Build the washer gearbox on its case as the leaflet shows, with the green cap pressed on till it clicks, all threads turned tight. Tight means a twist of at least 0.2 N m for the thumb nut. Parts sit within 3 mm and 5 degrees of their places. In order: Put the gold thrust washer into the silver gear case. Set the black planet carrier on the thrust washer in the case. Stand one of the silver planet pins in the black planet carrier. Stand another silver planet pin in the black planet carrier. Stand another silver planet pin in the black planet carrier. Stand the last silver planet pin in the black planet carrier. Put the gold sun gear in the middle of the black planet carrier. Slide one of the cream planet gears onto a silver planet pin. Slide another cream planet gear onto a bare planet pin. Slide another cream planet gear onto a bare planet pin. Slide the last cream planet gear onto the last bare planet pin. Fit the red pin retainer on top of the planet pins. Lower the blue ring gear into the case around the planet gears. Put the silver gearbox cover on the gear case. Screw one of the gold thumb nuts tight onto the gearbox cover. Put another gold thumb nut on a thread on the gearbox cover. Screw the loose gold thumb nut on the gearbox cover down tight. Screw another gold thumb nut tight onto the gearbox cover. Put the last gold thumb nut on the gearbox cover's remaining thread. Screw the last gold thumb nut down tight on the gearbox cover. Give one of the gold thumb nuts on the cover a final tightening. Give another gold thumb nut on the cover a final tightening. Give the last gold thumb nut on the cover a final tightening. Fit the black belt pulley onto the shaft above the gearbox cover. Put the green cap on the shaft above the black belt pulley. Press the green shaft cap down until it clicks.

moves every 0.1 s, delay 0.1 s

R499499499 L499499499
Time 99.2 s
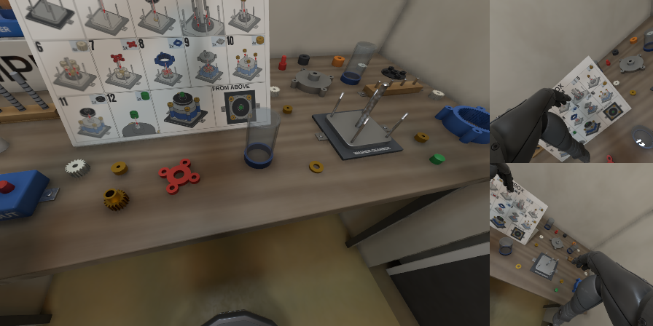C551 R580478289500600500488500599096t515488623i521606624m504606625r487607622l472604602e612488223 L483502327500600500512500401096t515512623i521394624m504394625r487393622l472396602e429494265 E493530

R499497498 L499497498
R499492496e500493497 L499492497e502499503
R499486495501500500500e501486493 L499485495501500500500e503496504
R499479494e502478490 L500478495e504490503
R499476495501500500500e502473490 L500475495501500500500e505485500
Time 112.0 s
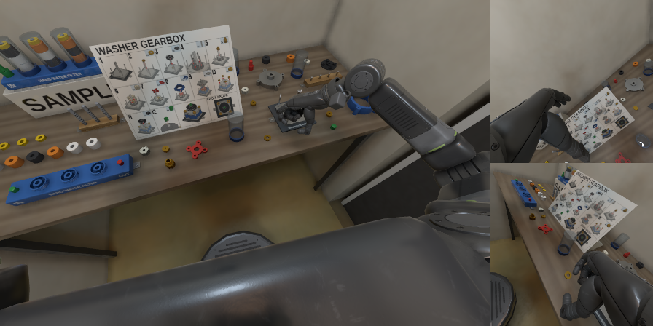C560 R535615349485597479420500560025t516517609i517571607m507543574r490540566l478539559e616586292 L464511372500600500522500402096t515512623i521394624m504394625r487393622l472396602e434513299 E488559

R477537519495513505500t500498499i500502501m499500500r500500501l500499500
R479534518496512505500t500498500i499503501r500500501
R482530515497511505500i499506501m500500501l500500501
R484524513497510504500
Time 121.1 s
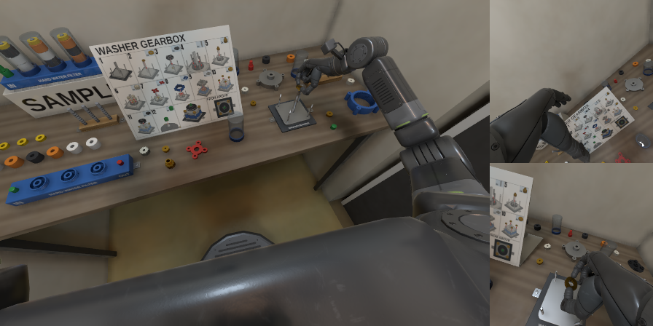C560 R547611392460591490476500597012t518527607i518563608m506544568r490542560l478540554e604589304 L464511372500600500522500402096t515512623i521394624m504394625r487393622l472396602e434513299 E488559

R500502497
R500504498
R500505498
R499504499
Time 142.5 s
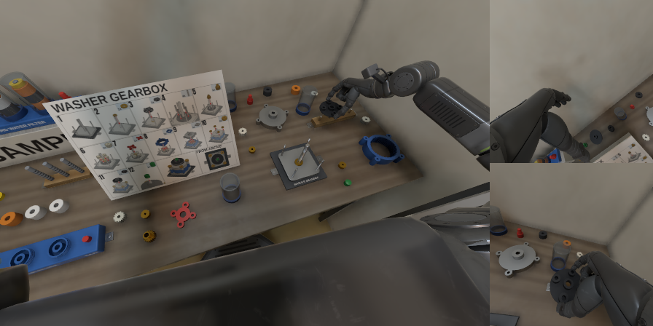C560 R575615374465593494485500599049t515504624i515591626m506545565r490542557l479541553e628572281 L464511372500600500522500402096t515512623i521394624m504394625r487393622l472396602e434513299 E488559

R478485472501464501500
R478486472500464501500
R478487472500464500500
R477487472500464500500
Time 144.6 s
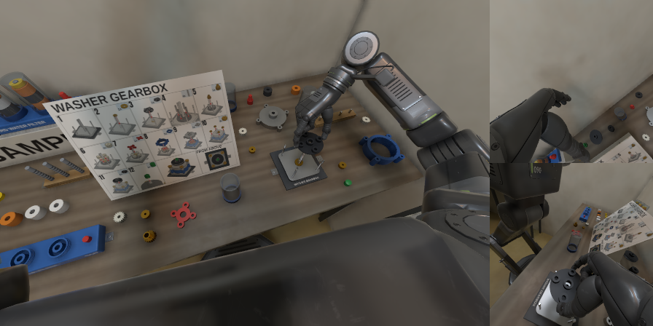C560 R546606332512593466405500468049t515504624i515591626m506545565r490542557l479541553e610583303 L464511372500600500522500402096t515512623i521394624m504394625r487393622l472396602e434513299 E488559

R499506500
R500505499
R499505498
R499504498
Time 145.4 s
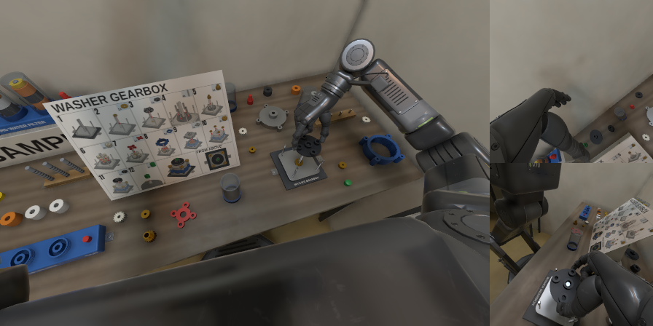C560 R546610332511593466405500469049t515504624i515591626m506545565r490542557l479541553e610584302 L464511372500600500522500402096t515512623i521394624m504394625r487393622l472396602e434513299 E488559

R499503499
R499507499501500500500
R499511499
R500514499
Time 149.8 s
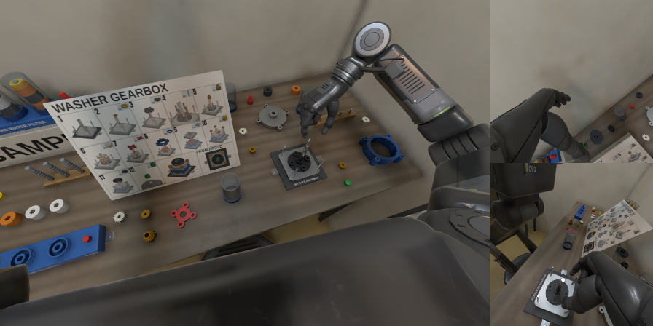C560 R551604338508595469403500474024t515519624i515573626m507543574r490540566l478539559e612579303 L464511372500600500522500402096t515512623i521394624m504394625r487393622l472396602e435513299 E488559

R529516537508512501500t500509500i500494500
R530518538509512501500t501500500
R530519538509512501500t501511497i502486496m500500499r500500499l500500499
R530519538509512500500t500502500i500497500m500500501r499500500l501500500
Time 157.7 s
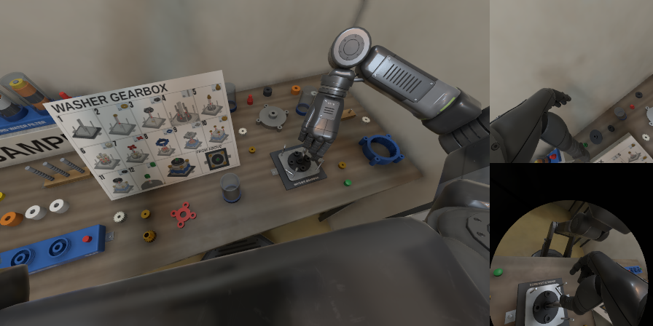C560 R547603323502600500471500404029t515517624i515577625m506544574r490540566l479539560e612570307 L464511372500600500522500402096t515512623i521394624m504394625r487393622l472396602e434514300 E488559

R489502497499471491500e472485529
R488503496500468490500e470479529
R488503496501466490500e469472528
R488505495502466490500e468468526
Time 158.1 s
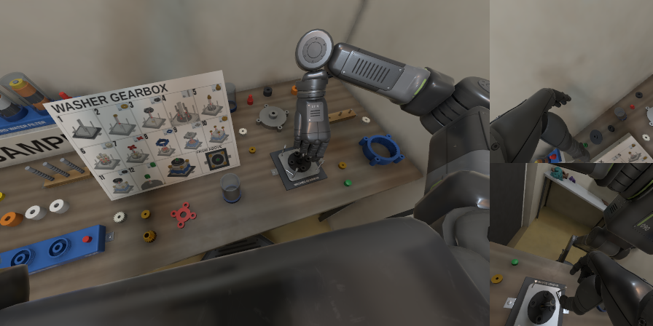C560 R544603322513599502510500400029t515516624i515577625m506544574r490540566l479539560e602564317 L464511372500600500522500402096t515512623i521394624m504394625r487393622l472396602e435513299 E488559

R489507495503467490500e466472523
R489509495504467491500e465475520
R489510495504467492500e461474518
R489510495505468492500e461470516
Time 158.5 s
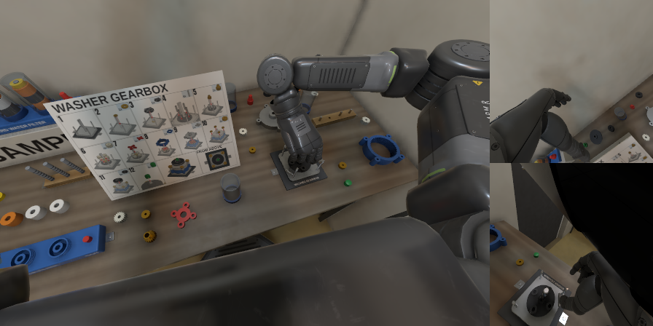C560 R541607321522596514552500414029t515516624i515577625m506544574r490540566l479539560e589553326 L464511372500600500522500402096t515512623i521394624m504394625r487393622l472396602e435513299 E488559

R491509495505472493500e463470512
R493511496505477495500e468475508
R495518497503485498500e476484505
R497528497502491499500e480498505
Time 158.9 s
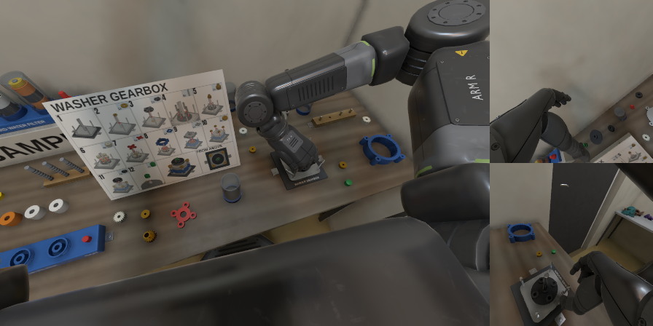C560 R538611321523593528578500437029t515516624i515577625m506544574r490540566l479539560e576542331 L464510372500600500522500402096t515512623i521394624m504394625r487393622l472396602e435513299 E488559

R499533498e485509504
R500533499
R500529499
R500524498500500500500
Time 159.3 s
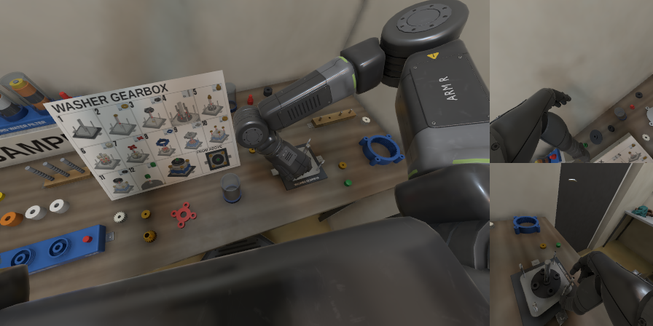C560 R537621321522593530581500442029t515516624i515577625m506544574r490540566l479539560e569544332 L464511372500600500522500402096t515512623i521394624m504394625r487393622l472396602e435513299 E488559

R499512499
R499504499
hold
hold
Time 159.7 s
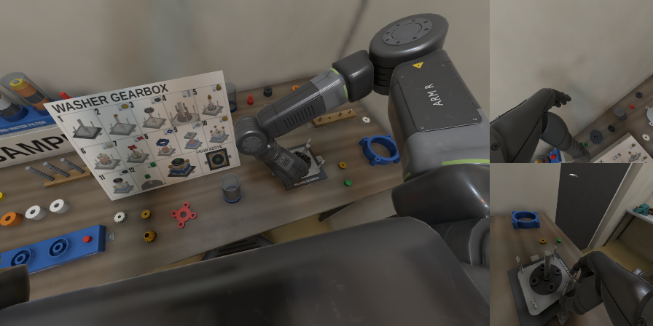C560 R537628321522593530581500442029t515516624i515577625m506544574r490540566l479539560e568548333 L464511372500600500522500402096t515512623i521394624m504394625r487393622l472396602e435513299 E488559

R500502499
R501506498
R501510498
R500510498
R500510499
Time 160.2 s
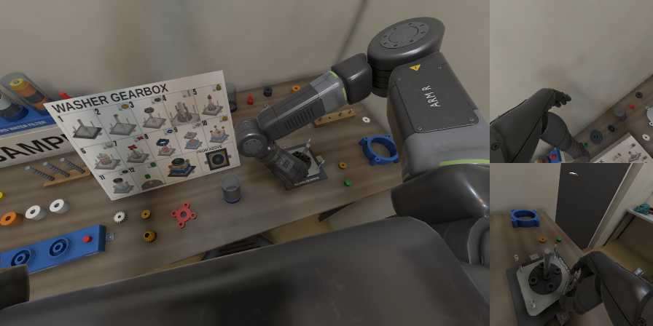C560 R538631320522593530581500442029t515516624i515577625m506544574r490540566l479539560e568550333 L464511372500600500522500402096t515512623i521394624m504394625r487393622l472396602e435513299 E488559

R500508499
R500506499
R499503499
hold
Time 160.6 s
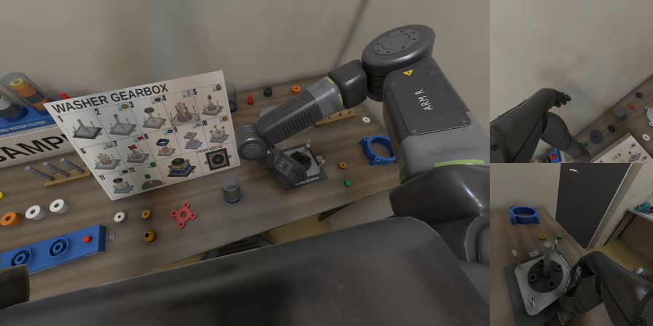C560 R538634320522593530581500442029t515516624i515577625m506544574r490540566l479539560e567552333 L464511372500600500522500402096t515512623i521394624m504394625r487393622l472396602e435513299 E488559

R500500499
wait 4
R499500499
hold
hold
hold
Rt500504500i500497500
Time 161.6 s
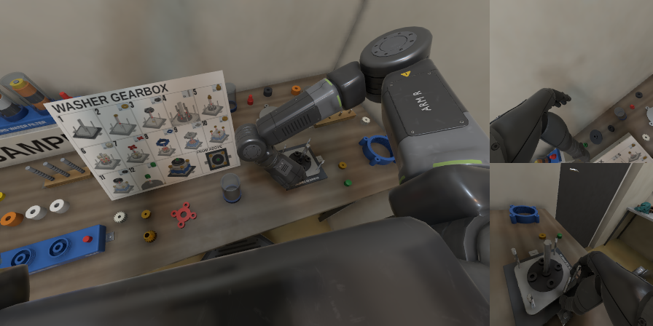C560 R538635320522593530581500442030t515516624i515578625m506544574r490540566l479539560e567553333 L464511372500600500522500402096t515512623i521394624m504394625r487393622l472396602e435513300 E488559

R500499499t500506500i500495500
hold
Rt500504500i500495500
Rt500504500i500495500
Rt500504500i500494500
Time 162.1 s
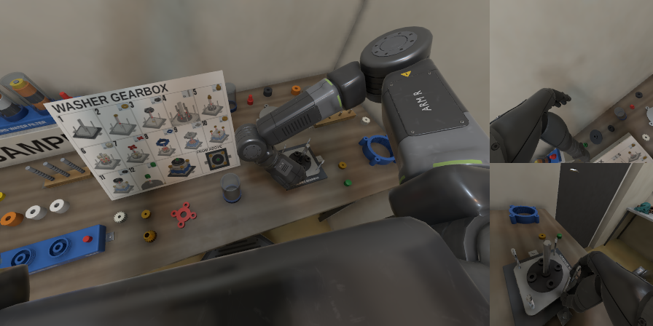C560 R538635320522593530581500442023t515522624i515576626m506544574r490540566l479539560e567553333 L464511372500600500522500402096t515512623i521394624m504394625r487393622l472396602e435514300 E488559

Rt500504500
Rt500504500i500493500
Rt500504500i500492499
Rt499504500i500491499
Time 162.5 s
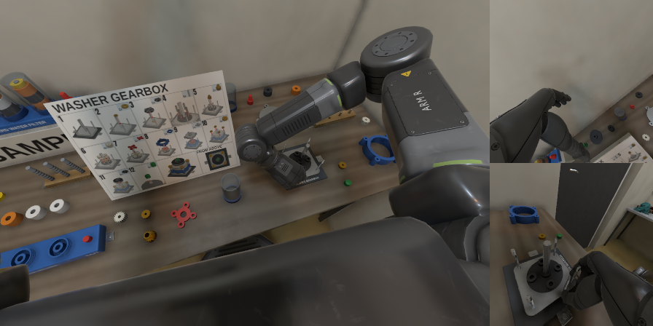C560 R538635320522593530581499442018t515526624i515575626m506544574r490540566l479539560e567553333 L464511372500600500522500402096t515512623i521394624m504394625r487393622l472396602e435514300 E488559

Rt500502500i501493499
Rt500506498i501491498m500500498r500500498l500500498
Rt500508497i501491498m500500497r500500497
Ri501491499m500500497l500500497
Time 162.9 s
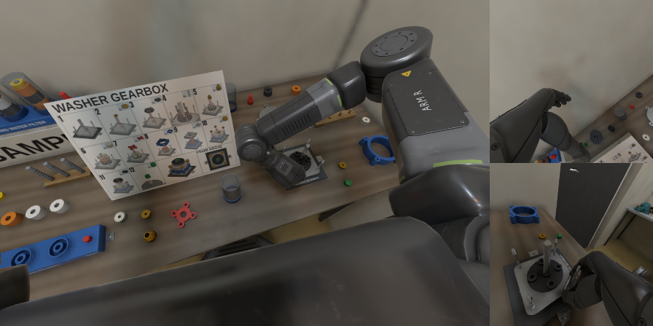C560 R538635320522593530581500442016t515527625i515573626m506544574r490540566l479539559e567553333 L464511372500600500522500402096t515512623i521394624m504394625r487393622l472396602e435514300 E488559

Rm500500497r500500497
Rt500502500i500495499m500500497r500500497l501500498
Rm500500497r500500497l501501498
Rt500501501i500496499m500500497r500500497l500501498
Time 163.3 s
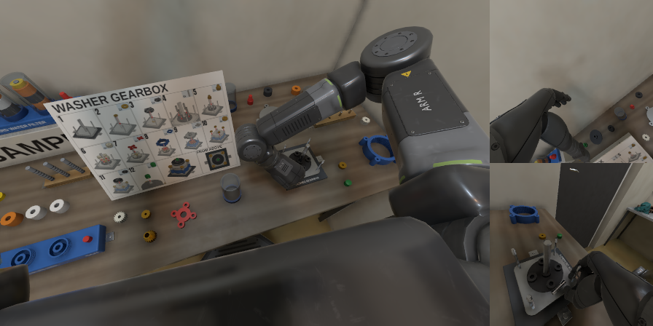C560 R538635320522593530581500442005t515535622i515566625m507544569r491540561l479539556e567553333 L464511372500600500522500402096t515512623i521394624m504394625r487393622l472396602e435513300 E488559

Ri501496499m500500497l500500498
Rt501502500i501495499r499501498l500501498
R499499499m500501498
Rt500502499i500495499l500501499 Li499500500m500510500r500504501
Rr500502499 Li497500500m500534493r500524499l501512505
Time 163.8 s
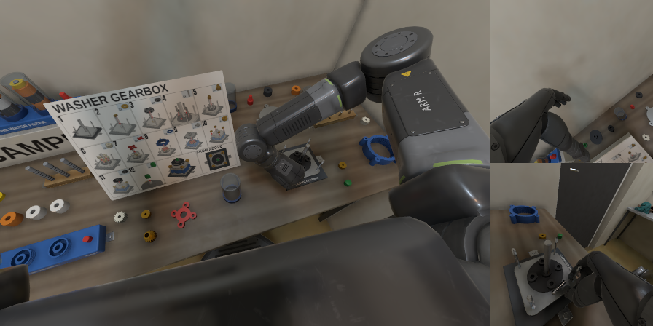C560 R538635320522593530581500442003t515536623i516564625m507544565r490541558l479541553e567553333 L464511372500600500522500402096t515512623i521394624m504394625r487393622l472396602e435513299 E488559

Rt500501500 Li495500500m501554471r501557481l504543504
Lm502547457r502558455l507562480
Li497500500m502524463r503535451l505547455
Rt500501500i500496499 Lr501509467l502519458
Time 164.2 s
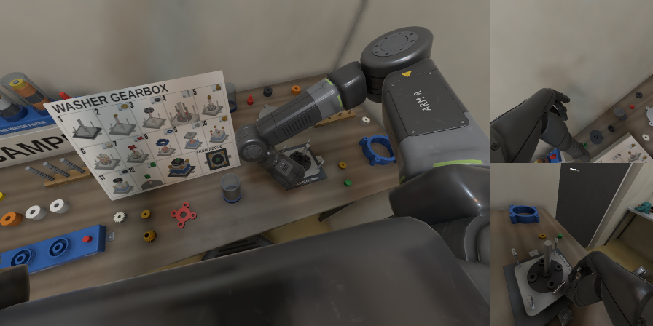C560 R538635320522593530581500442001t516537623i516563624m507545564r490542557l478541552e567553333 L464511372500600500522500402078t515512623i517395624m505443606r488440611l475429608e435513299 E488559

Lm500502493l500501480
Lm500500495r500499496l500499494
Ri500495499 L499499497500499500500t500497501i500508501r500499498l501499497
L501501491500495500500t500491501i500513501e496499499
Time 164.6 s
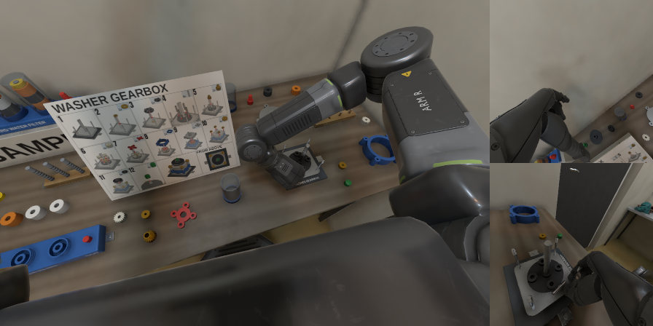C560 R538635320522593530581500442000t516538623i516563624m507545564r490543557l479541552e567553333 L464511372500600500522500402072t515512623i515395624m506457576r490460567l478462562e435513299 E488559

Rt500501500 L501501490500494500500t500489501i500515496e494499498
L500500492t500489500i500513489
Lt500490496i501513483
Lt500489490i501511488
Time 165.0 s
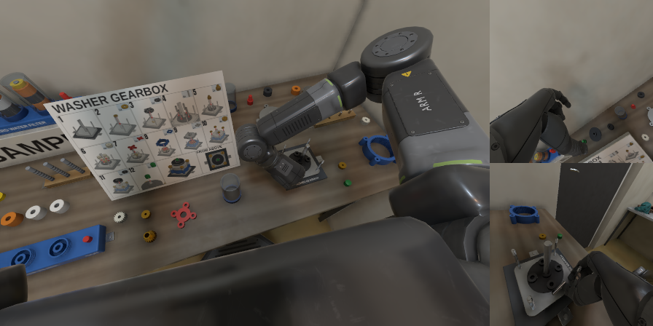C560 R538635320522593530581500442000t516539623i516562625m507545564r490543557l479541552e567553333 L465512370499600500527500404050t515500624i515415620m506456574r490459566l479461560e433513299 E488559

R499499499 Lt500488483i501510494
Lt500490486i501510499
Lt501489492i502512500
Ri501495499 Lt501489498i500505500
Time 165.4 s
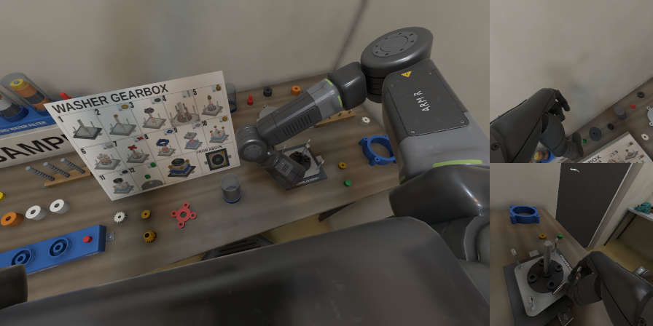C560 R538635320522593530581500442000t516539623i516562624m507545564r490543557l479541552e567553333 L465512370500600500527500404029t516486611i517427608m506456574r490459566l479461560e433513299 E488559

Rt500501500 Lt501489500i500505500
Lt501492500i500503500
Ri500496499 Lt501494500
Rt500501500 Lt500501498i501504498l500500499
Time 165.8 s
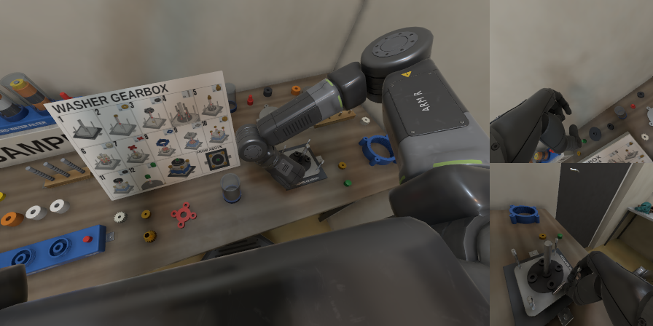C560 R538635320522593530581500442000t516540623i516561624m507545564r490543557l479541552e567553333 L465512370500600500527500404010t517472607i518437608m506456574r490459566l479461560e433513299 E488559

Ri500496499 Lt500494496i502511494m500500497r500500497l500500497
Lt500499500i500499500m500500501r500501500l500501500
Lt500497499i500501500m500501500r500501500l501500500
Ri500496499 Lt500501502i499494503m500500502r500500502l500500501
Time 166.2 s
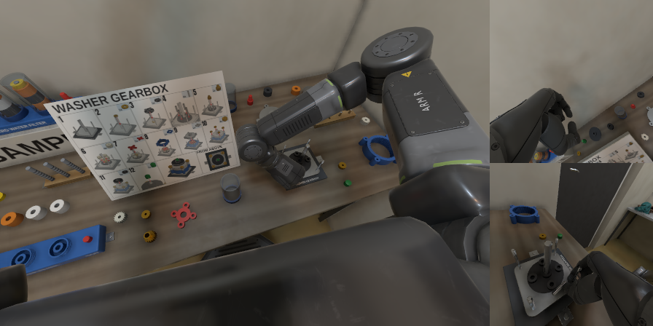C560 R538635320522593530581500442000t516541623i516560624m507545564r490543557l479541552e567553333 L465512370500600500527500404002t517467605i519444605m506456573r490460564l479461558e433513299 E488559

hold
Rt500501500
hold
Ri501495499
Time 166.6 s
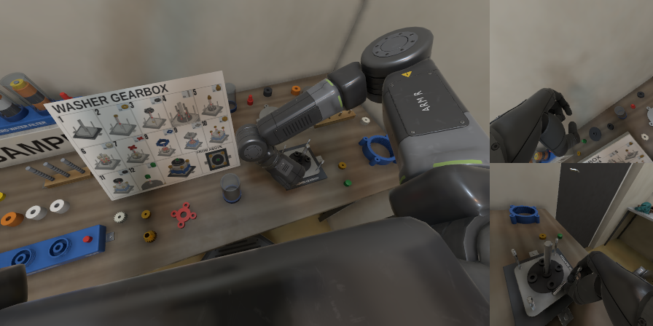C560 R538635320522593530581500442000t516542623i516560624m507545564r490543557l479541552e567553333 L465512370500600500527500404006t517468606i518438608m506456575r490460566l478461559e433513299 E488559

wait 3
Rt500501500
Ri500496499
hold
Ri500495499
hold
hold
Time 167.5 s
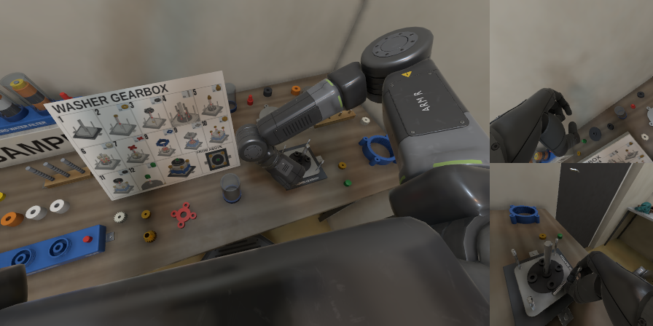C560 R538635320522593530581500442000t516543623i516559625m507545564r490543557l479541552e567553333 L465512370500600500527500404006t517468606i518438608m506456575r490460566l478461559e433513299 E488559

Rt499501500
R499498499
R502496497t500497500i500498499m500500502r500499502l501500502 L499500495501498500500
R505493496t499491501i499502500m500498504r500500504l501499504 L500500492501496500500e496499499
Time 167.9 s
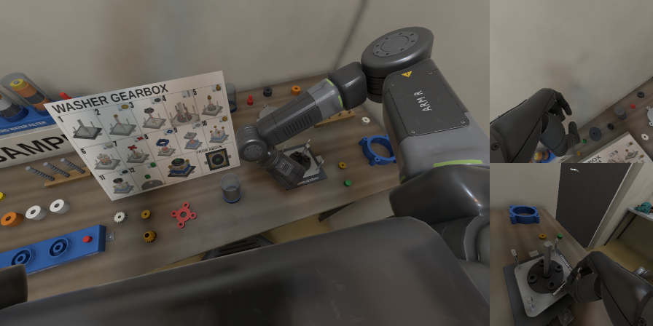C560 R538635320522593530581500442000t515543623i516558625m507545564r490543557l479541552e567553333 L465512370500600500527500404006t517468606i518438608m506456575r490460566l478461559e433513299 E488559

R504488496t500487502i499506501m499499508r500499504l501497504 L502501488500493500500e496498498
R502484498i499507501m500500504l500499505 L503502485500491500500e495496497
R501479500t500494501i499504501m500500502r500500502 L505503482500489500500e494495496
R501476500m500500502r500500502l500500502 L505505480500487500500e494494495
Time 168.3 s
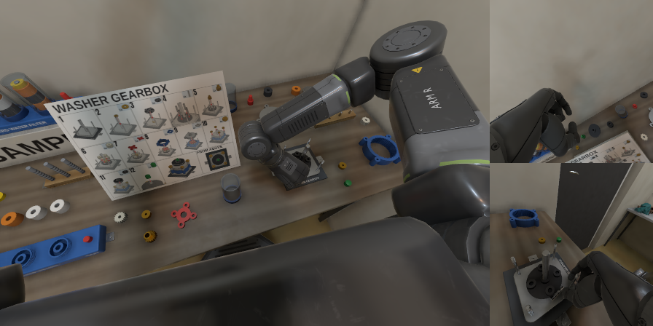C560 R540631320522593530581500442008t515531624i515564625m506544571r490541562l479539558e570550332 L466513366499600500536501407006t517468606i518438608m506456575r490460566l478461559e432513299 E488559

R501473500r500500502l500500501 L505504479500487500500e496492495
R500471499m500500502r500500502 L505504479500487499500e496488493
R500466500m500500502r500500502e505475496 L505503481500488499500e496484490
R499463499500502500500r500499501e502466495 L504503483500489500500e498483489
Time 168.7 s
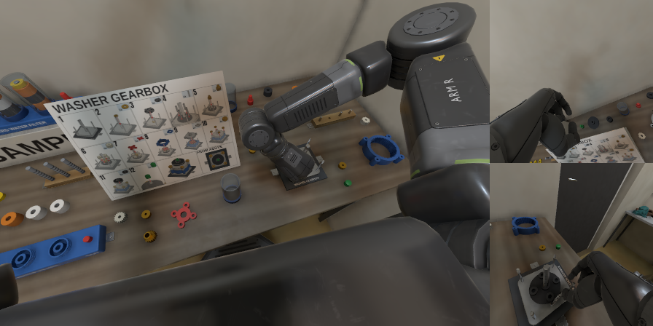C560 R540621320522593530581500442010t515529625i515565626m507543573r490541565l479539559e572544332 L468515359500600501552501414006t517468606i518438608m506456575r490460566l478461559e429510296 E488559

R499469500499509501500r500499501e504470494 L503502486500492500500e499486491
R499480499498518502500 L501501489499494500500e500491493
R499490500497527503500 Le500495496
R499494501497532504500 L500500497
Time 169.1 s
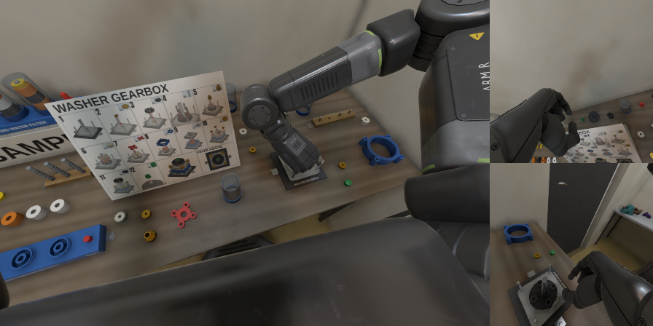C560 R540611320524594525572501430010t515529625i515565626m507543574r490540566l479539559e575534330 L470516354500600500560500420006t517468606i518438608m506456575r490460566l478461559e428504293 E488559

R499496501497534505500
R499497500497536505500
R500497500498536506500e528503489
R500496500499536506500e531507487
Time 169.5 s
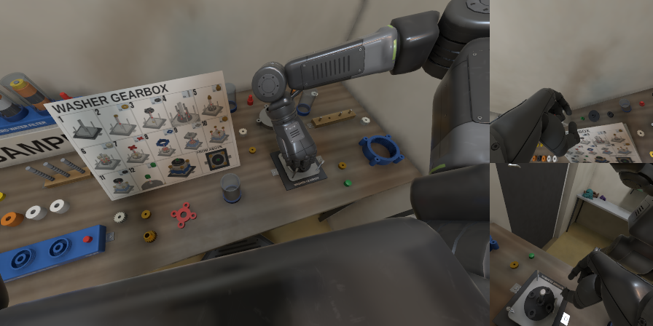C560 R540610320526596509534500406010t515529625i515565626m507543574r490540566l479539559e583536327 L470516354500600500561500420006t517468606i518438608m506456575r490460566l478461559e428504292 E488559

R500496500500535506500
R500496499500536506500 L499499499
R501496499501536506500
R501497499501536506500e536506476
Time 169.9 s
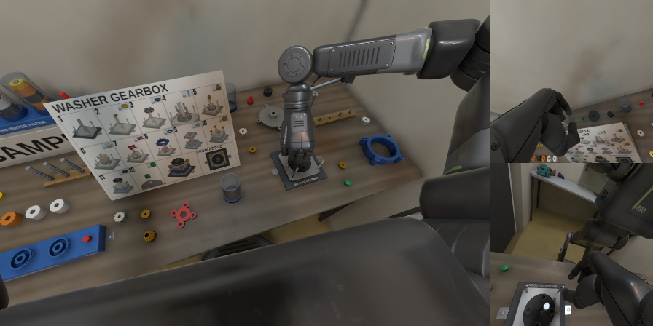C560 R540608320520598498487501401010t515529625i515565626m507543574r490540566l479539559e596539322 L470516354500600500561500420006t517468606i518438608m506456575r490460566l478461559e428504292 E488559

R500498498502535506500
R500498498503535506500
R500500498504535505500e534506468
R500502498504536505500
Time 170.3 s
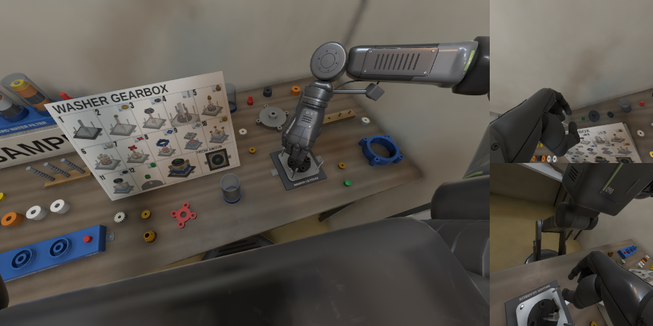C560 R540608319510599493443500418010t515529625i515565626m507543574r490540566l479539559e609542313 L470516354500600500561500420006t517468606i518438608m506456575r490460566l478461559e428504292 E488559

R500503497504535504500
R500503497505534504500
R500503497505532503500
R499505498505528502500
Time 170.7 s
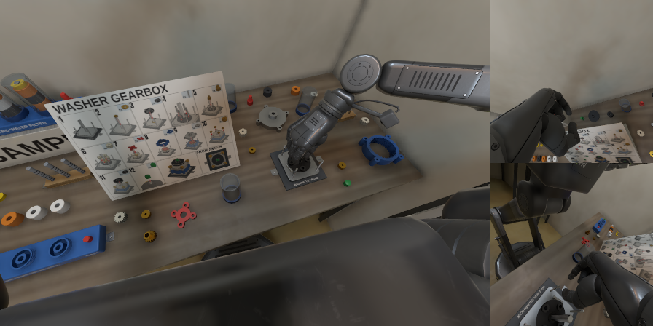C560 R540610319502600496413500451010t515529625i515565626m507543574r490540566l479539559e621545300 L470516354500600500561500420006t517468606i518438608m506456575r490460566l478461559e428504293 E488559

R499513498504520501500
R499523498502512501500e506504493
R499531499501506500500
R499534500
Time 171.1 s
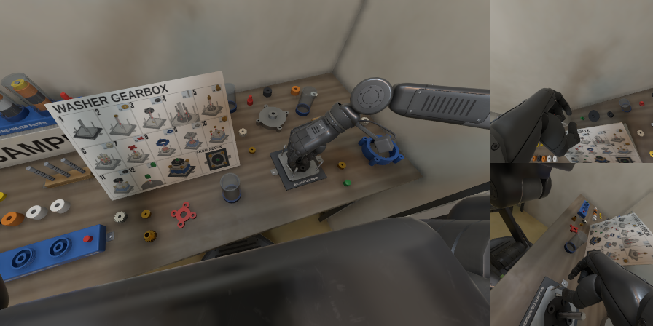C560 R539616319500600499403500474010t515529625i515565626m507543574r490540566l479539559e626547292 L469516354500600500561500420006t517468606i518438608m506456575r490460566l478461559e428504293 E488559

R500532500
R500527499
R500516499
hold
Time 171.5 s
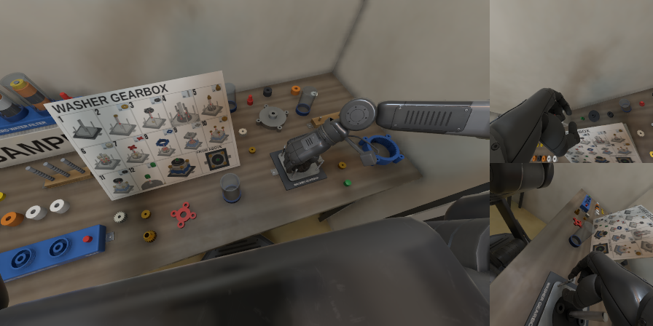C560 R540628319500600500403500475010t515529625i515565626m507543574r490540566l479539559e625549294 L469516354500600500561500420006t517468606i518438608m506456575r490460566l478461559e428504293 E488559

R499500499
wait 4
L499498498
hold
hold
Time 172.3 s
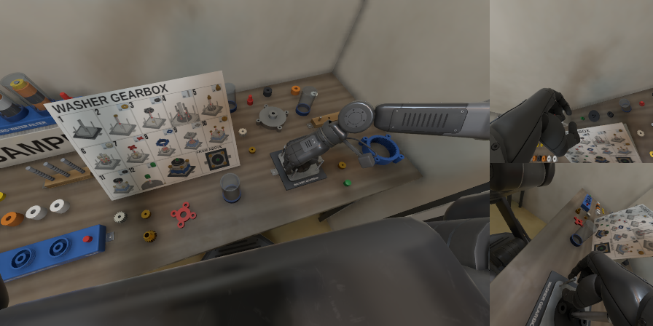C560 R540628319500600500403500475010t515529625i515565626m507543574r490540566l479539559e624550295 L469516354500600500561500420006t517468606i518438608m506456575r490460566l478461559e428504293 E488559

L499499498
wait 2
L502507495501501499500e495499498
L507517490501502499500e490498496
L514531483501503499500e486496493
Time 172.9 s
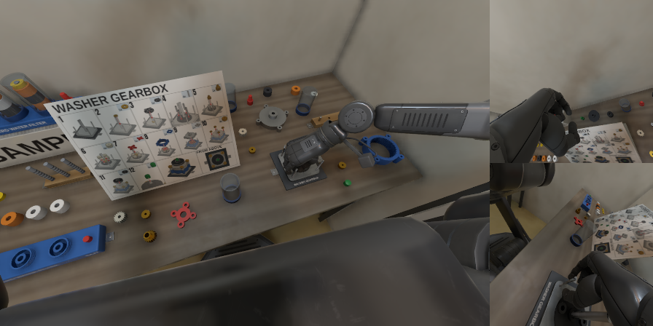C560 R540628319500600500403500475010t515529625i515565626m507543574r490540566l479539559e624550295 L470516354500600500560500420006t517468606i518438608m506456575r490460566l478461559e427504292 E488559

L519541479501504499500e486493491
L524553474501506499500e489489488
L526559471500507498500e493491490
L527563469500507498500e498499498
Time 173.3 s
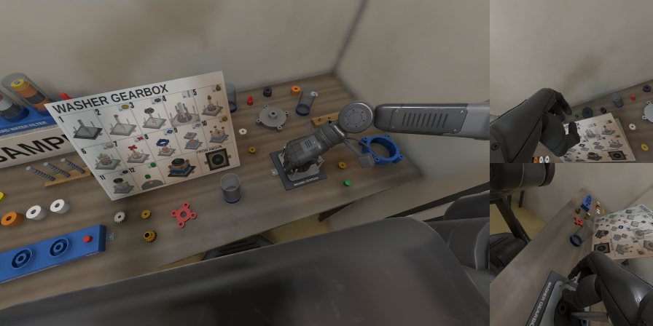C560 R540629319500600500403500475010t515529625i515565626m507543574r490540566l479539559e624550295 L477532347501600502556501417006t517468606i518438608m506456575r490460566l478461559e422502289 E488559

L527563470500506498500
L527563471501507498500
L528562471501507498500
L528562471500507498500
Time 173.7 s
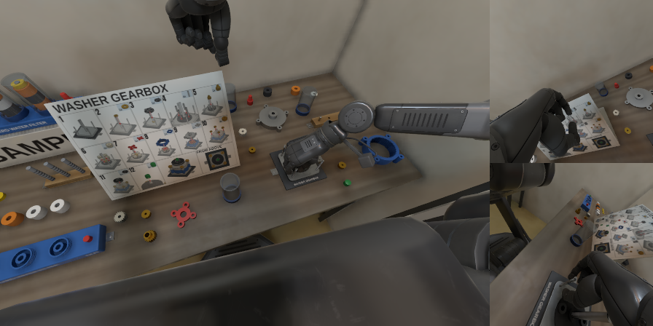C560 R540628319500600500403500475010t515529625i515565626m507543574r490540566l479539559e624550295 L487553337503600502550501413006t517468606i518438608m506456575r490460566l478461559e422504291 E488559

L528562470500507498500
L528562470500507498500
L528562470501507498500e531532522
L527562471501507498500e529554527
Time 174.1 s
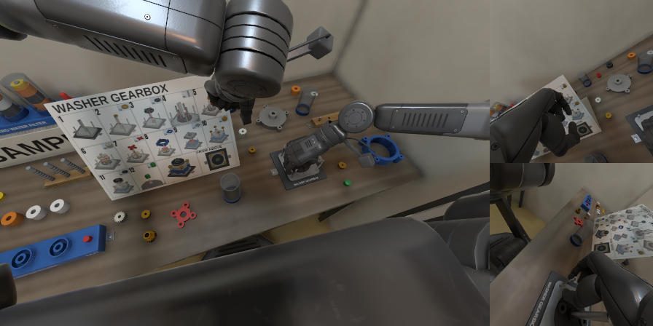C560 R540628319500600500403500475010t515529625i515565626m507543574r490540566l479539559e624550295 L499580325505600503540500408006t517468606i518438608m506456575r490460566l478461559e430513298 E488559

L527562472500507498500e526575528
L523560476500505498500e523584522
L519555483500504499500e520581512
L512547492e512571504
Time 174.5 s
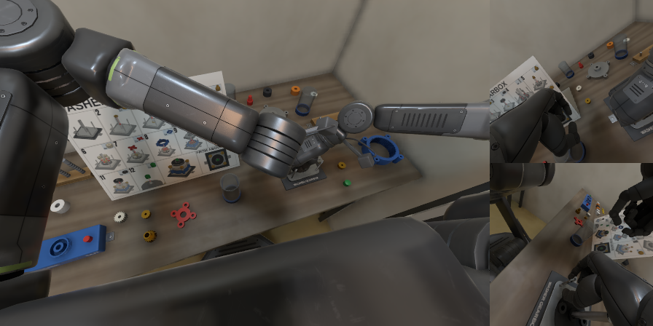C560 R539629319500600500403500475010t515529625i515565626m507543574r490540566l479539559e624550295 L510604315508600502532500405006t517468606i518438608m506456575r490460566l478461559e440537308 E488559

L507540500e504561499
L504537504e499554495
L502535505e498551492
R498503499 L501535503e497549489
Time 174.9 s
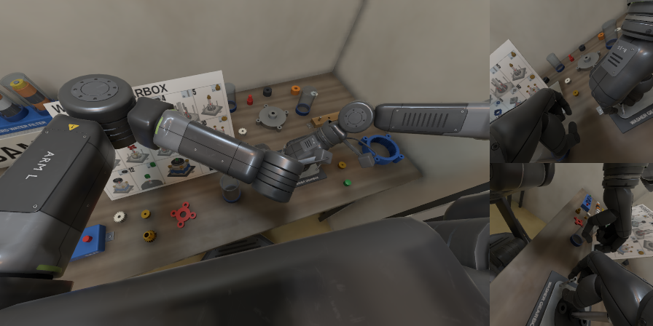C560 R539628319500600500403500475010t515529625i515565626m507543574r490540566l479539559e624550295 L514621314508600502530500405006t517468606i518438608m506456575r490460566l478461559e442562309 E488559

R498507499 L500536502e496549486
R499509499 L500533500e496543485
R499510499 L499530499e497536486
R499510499 L499523499e498526489
